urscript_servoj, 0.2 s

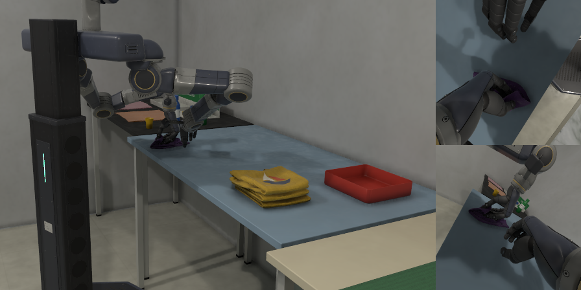R joints 47 84 -128 112 -27 -22 107, 448 -37 55, 28 32 -91, 60 67 42, 20, tips 15 30 125, 21 64 125, 4 65 125, -13 65 122, -28 67 109. L joints 20 54 -63 78 47 -105 -5, 461 116 33, -40 47 -79, -52 59 62, 8, tips 15 -34 125, 21 -57 126, 4 -57 126, -13 -51 122, -27 -52 109. Torso joints 547. Base. Camera -1016 -1417 564, 75 61 -25, 64 -77 2
servoj([0.8243, 1.4673, -2.2349, 1.9472, -0.4761, -0.3799, 1.8751]) # right
rq_move(202) # right
set_thumb([0.015, 0.030, 0.125]) # right
set_index([0.021, 0.064, 0.125]) # right
set_middle([0.004, 0.065, 0.125]) # right
set_ring([-0.013, 0.065, 0.122]) # right
set_little([-0.028, 0.067, 0.109]) # right
servoj([0.3468, 0.9393, -1.0983, 1.3641, 0.8267, -1.8278, -0.0888]) # left
rq_move(234) # left
set_thumb([0.015, -0.034, 0.125]) # left
set_index([0.021, -0.057, 0.126]) # left
set_middle([0.004, -0.057, 0.126]) # left
set_ring([-0.013, -0.051, 0.122]) # left
set_little([-0.027, -0.052, 0.109]) # left
set_torso([0.547])
set_base([0.000, 0.000, 0.0000])

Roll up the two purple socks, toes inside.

servoj([0.8235, 1.4679, -2.2352, 1.9483, -0.4753, -0.3816, 1.8748]) # right
rq_move(201) # right
set_index([0.021, 0.065, 0.126]) # right
set_middle([0.004, 0.065, 0.126]) # right
set_ring([-0.013, 0.065, 0.121]) # right
set_little([-0.028, 0.066, 0.110]) # right
servoj([0.4042, 0.8997, -1.0902, 1.4396, 0.8122, -1.7784, -0.1015]) # left
rq_move(232) # left
set_thumb([0.015, -0.032, 0.125]) # left
set_index([0.021, -0.060, 0.125]) # left
set_middle([0.004, -0.061, 0.126]) # left
set_ring([-0.013, -0.056, 0.122]) # left
set_little([-0.028, -0.057, 0.110]) # left
set_base([0.000, 0.000, 0.0001])
